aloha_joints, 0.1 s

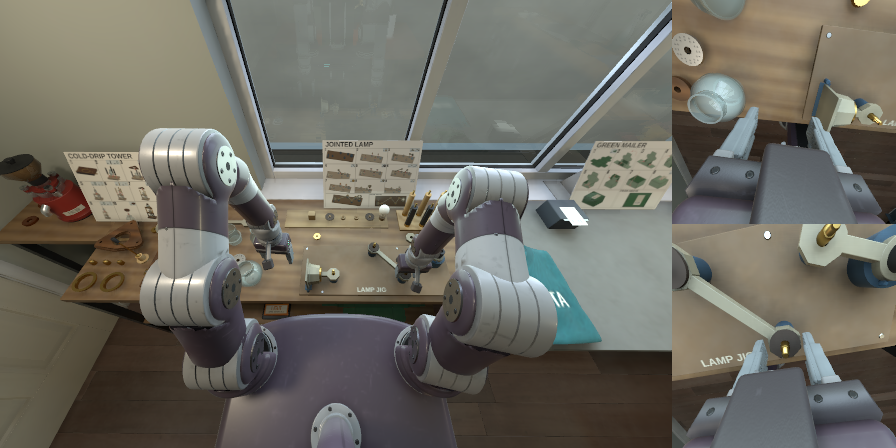R joints 12 11 56 105 -12 2 0, 335 -248 76, 8 -3 -100, 0 -100 3, 50. L joints -1 22 17 125 -2 16 -2, 356 187 152, 0 1 -100, -8 -100 -1, 68. Torso joints 785. Base. Head 0 54. Camera 15 -1 821, 58 0 -81, 0 -100 0
[-0.013, 0.389, 0.293, 2.179, -0.039, 0.284, -0.031, 0.72, 0.206, 0.199, 0.976, 1.839, -0.209, 0.040, 0.002, 0.53, 0.785, 0.000, 0.000, 0.000, -0.001, 0.948]

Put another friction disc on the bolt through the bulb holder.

[-0.013, 0.389, 0.293, 2.180, -0.039, 0.284, -0.031, 0.72, 0.207, 0.199, 0.892, 1.912, -0.165, 0.051, -0.043, 0.53, 0.785, 0.000, 0.000, 0.000, -0.001, 0.947]
